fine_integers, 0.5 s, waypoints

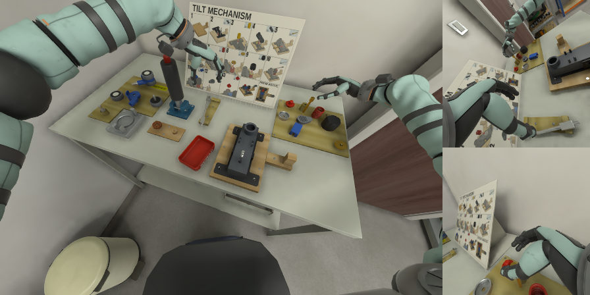R 634 -419 102, 13 84 -53, 99 -15 0, 41, tips 13 13 105, 20 66 105, 6 66 106. L 644 -17 161, 0 1 -100, -18 98 1, 65, tips 13 -1 105, 20 -78 106, 5 -78 105. Base. Head -6 42. Camera 217 -11 441, 52 -8 -85, -10 -99 3
63366,-41865,10247,-17476,-15064,-9678,4081,1255,1282,10479,2024,6597,10548,564,6647,10590,64385,-1683,16058,2830,-31284,-146,6461,1271,-80,10463,1988,-7809,10554,546,-7793,10535,0,0,0,-1059,7329

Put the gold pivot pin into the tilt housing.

63566,-42015,9997,-17609,-14872,-9857,4103,1268,1255,10479,1953,6594,10549,560,6652,10585,64356,-1653,16035,2838,-31272,-151,6511,1274,-60,10419,1984,-7814,10551,543,-7811,10535,-2,1,0,-1049,7329
